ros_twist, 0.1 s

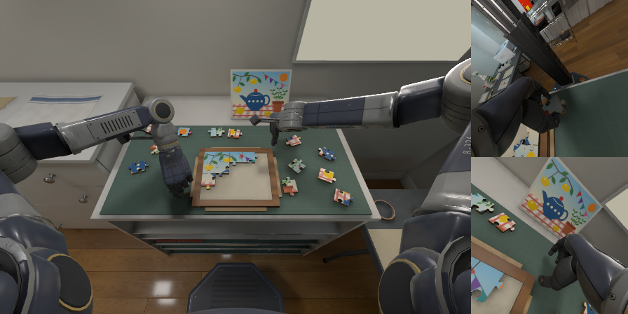R 595 -143 68, 3 0 -100, 100 0 3, 32, tips 15 14 125, 15 79 125, 6 43 74, -10 40 65, -22 39 59. L 378 182 69, -3 -1 -100, 95 32 -3, 26, tips 15 -18 124, 15 -75 126, 6 -44 69, -10 -41 61, -21 -40 56. Base. Head 0 54. Camera 108 0 606, 58 0 -81, 0 -100 0

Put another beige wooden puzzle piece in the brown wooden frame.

right_twist: {linear: {x: -0.058, y: -0.256, z: 0.002}, angular: {x: 0.00, y: 0.01, z: -0.41}}
right_gripper: {position: 0.032}
right_thumb: {thumb_x: 0.000, thumb_y: 0.000, thumb_z: 0.000}
right_index: {index_x: 0.000, index_y: 0.000, index_z: 0.000}
right_middle: {middle_x: 0.000, middle_y: 0.000, middle_z: 0.000}
right_ring: {ring_x: 0.000, ring_y: -0.001, ring_z: 0.010}
right_little: {little_x: 0.006, little_y: 0.001, little_z: 0.013}
left_twist: {linear: {x: 0.056, y: -0.109, z: 0.002}, angular: {x: 0.02, y: -0.02, z: 1.60}}
left_gripper: {position: 0.012}
left_thumb: {thumb_x: 0.000, thumb_y: 0.000, thumb_z: 0.000}
left_index: {index_x: 0.000, index_y: 0.000, index_z: 0.000}
left_middle: {middle_x: 0.000, middle_y: 0.000, middle_z: 0.000}
left_ring: {ring_x: 0.000, ring_y: 0.000, ring_z: 0.000}
left_little: {little_x: 0.000, little_y: 0.000, little_z: 0.000}
cmd_vel: {linear: {x: 0.000, y: 0.000}, angular: {z: 0.00}}
head: {pan: 0.00, tilt: 0.00}
